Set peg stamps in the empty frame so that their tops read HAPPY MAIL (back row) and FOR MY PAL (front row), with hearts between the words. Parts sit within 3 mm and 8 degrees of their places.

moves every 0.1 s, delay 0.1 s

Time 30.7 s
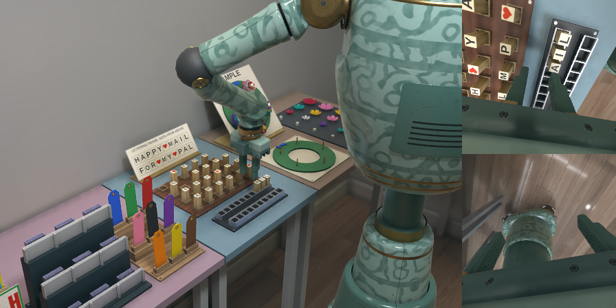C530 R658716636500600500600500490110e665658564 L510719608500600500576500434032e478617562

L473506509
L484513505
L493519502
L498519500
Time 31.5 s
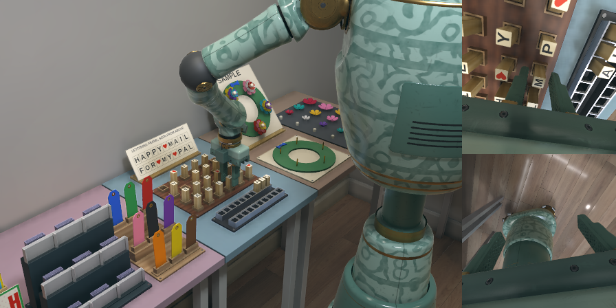C530 R658716636501600500600499490110e665658564 L500729611500600500576500434032e482623563

hold
L500500500500500500468
hold
hold
hold
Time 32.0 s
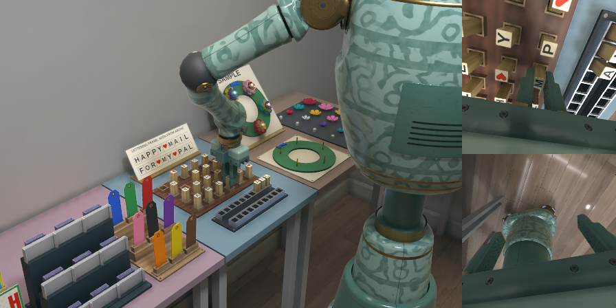C530 R658716636501600500600499490110e665658564 L500729611500600500576500434015e482623563

L500496500
L500490500
L501480499
L503470497
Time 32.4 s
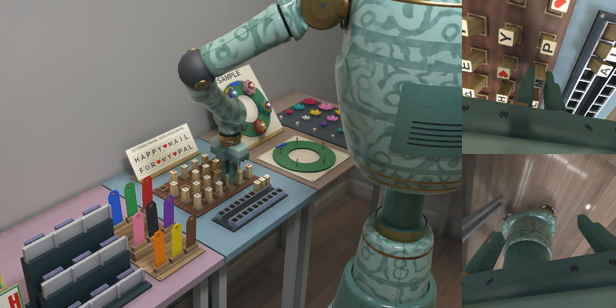C530 R658716636501600500600499490110e665658564 L500724611500600500576500434015e480619563

L510468493
L519474487
L526484482
L531495479e502505491
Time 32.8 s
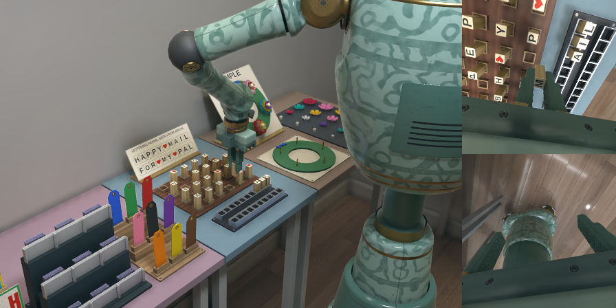C530 R658716636501600500600499490110e665658564 L507713606500600500575500434015e475610563

L529502481
L520506486
L511506492
L505504497
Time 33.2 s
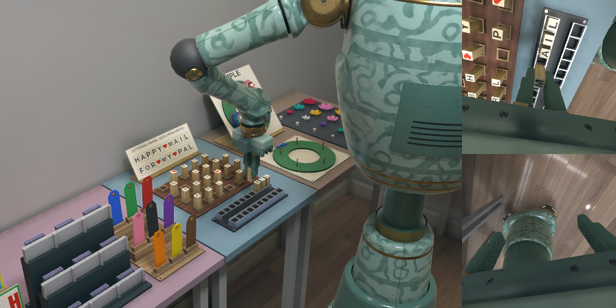C530 R658716636501600500600499490110e665658564 L516715600500600500575500434015e477615559

hold
hold
hold
L500505500
L500511500
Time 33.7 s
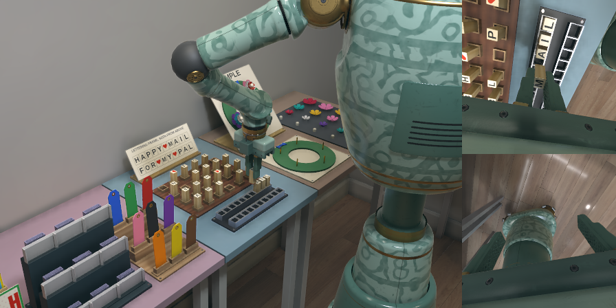C530 R658716636501600500600499490110e665658564 L516716600500600500575500434015e478616559

L500518500
L500521500
L500521500
L500517500
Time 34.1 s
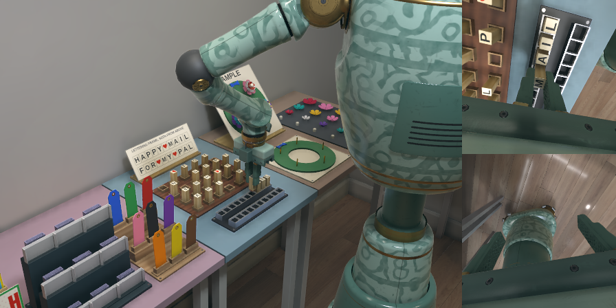C530 R658716636501600500600499490110e665658564 L517724600501600500576499434015e482623558

L500512500
L500507500
L500503499
hold
